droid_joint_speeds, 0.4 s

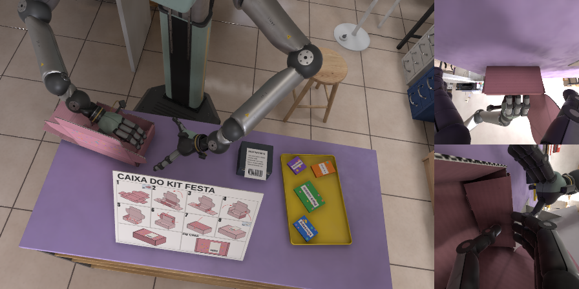R joints 52 22 -73 80 -41 11 39, 527 136 894, -2 87 -50, -2 50 87, 17, tips 0 -19 145, 23 16 146, 0 16 147, -23 18 147. L joints 68 68 -103 97 -25 31 -54, 486 224 878, 11 -79 -60, 99 9 7, 126, tips 0 102 125, 23 -103 129, 0 -102 129, -23 -100 130. Torso joints 787. Base. Camera 906 506 1899, -44 -10 -89, -41 91 10

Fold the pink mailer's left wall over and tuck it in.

[0.00, 0.00, 0.00, 0.01, 0.00, -0.01, 0.00, 0.86, 0.000, 0.000, 0.000, 0.000, 0.000, 0.000, 0.000, 0.003, -0.002, 0.000, -0.004, -0.001, -0.09, -0.28, 0.05, -0.32, 0.05, 0.22, 0.13, 0.00, 0.000, 0.000, 0.000, 0.000, 0.000, 0.000, 0.000, 0.000, 0.000, 0.000, 0.000, 0.000, 0.000, 0.000, 0.000, 0.000]
